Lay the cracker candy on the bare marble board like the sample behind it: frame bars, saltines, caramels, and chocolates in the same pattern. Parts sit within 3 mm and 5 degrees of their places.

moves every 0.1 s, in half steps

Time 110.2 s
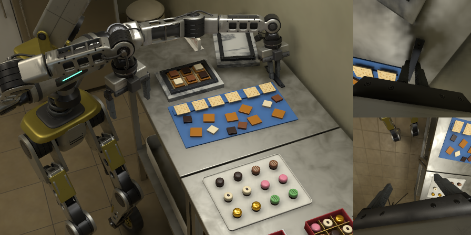C544 R456756531500600500576500565110e386714518 L581831649509597475594500533015e504776662

hold
L500502500
L500492500
L500476500
L500454500
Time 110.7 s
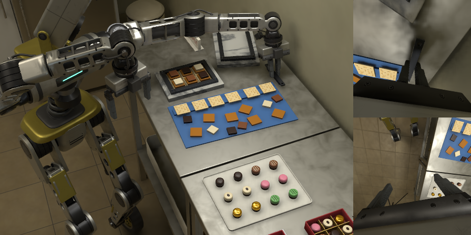C544 R456756531500600500576500565110e386714518 L581829649509597475594500533015e504776662

L498438504500498500500
L492434518500490500500
L483442536500480500500
L473466555500472500500
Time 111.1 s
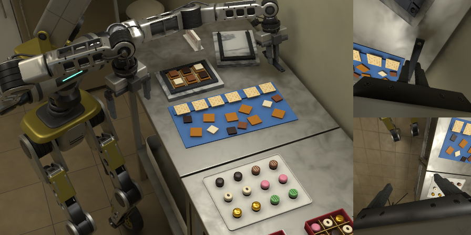C544 R456756531500600500576500565110e386714518 L579815654512597477590499543015e502771668

L468486564498468501500
L468496567498464501500e453448562
L468500567500464500500e452454552
L467502568500464500500e453458543
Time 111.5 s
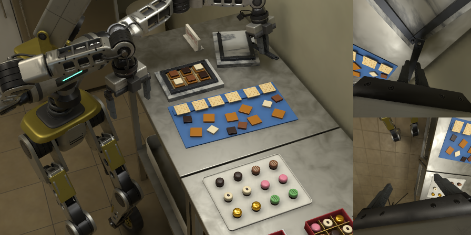C544 R456756531500600500576500565110e386714518 L572814669517597481575500566015e491760682

L465500570498464501500
L467498568500464500500
L467498568500464500500
L467500568501464502500
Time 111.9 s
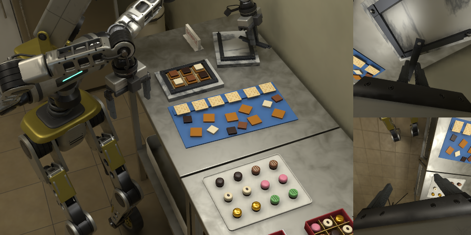C544 R456756531500600500576500565110e386714518 L564814685522597486554500584015e482752689

L467500568501464502500
L467500568500464500500
L467498568500464500500
L467498568500464500500
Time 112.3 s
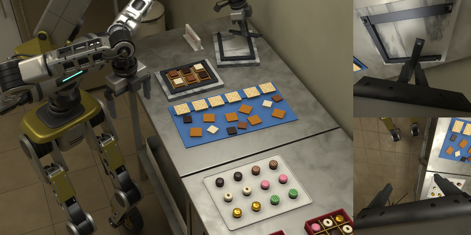C544 R456756531500600500576500565110e386714518 L557814700525597492528500596015e474748693

L467500568500466500500
L467502568500466500500
L467506566501466502500
L475518551501472502500
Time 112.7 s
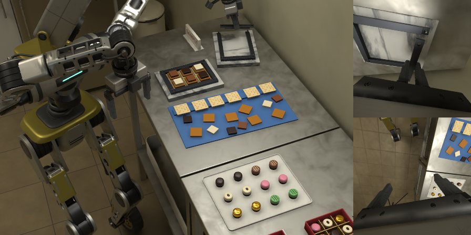C544 R456756531500600500576500565110e386714518 L550815714526597499503500600015e468746695

L485530532500482500500
L492524515500492500500
L497508505
L500500500
L500500500
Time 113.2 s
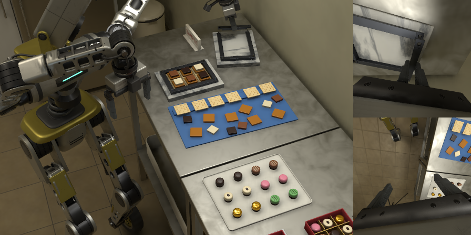C544 R456756531500600500576500565110e386714518 L548819718526597501497500600015e468747696

hold
hold
hold
L500510500
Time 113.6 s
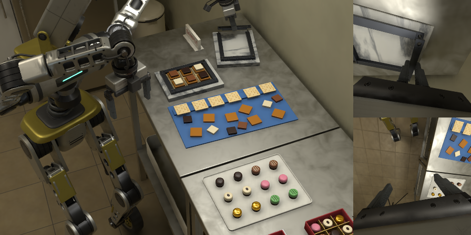C544 R456756531500600500576500565110e386714518 L548820718526597501497500600015e468748696

L498522501500500497500
L498522501
L498516501500500500500
L498514501
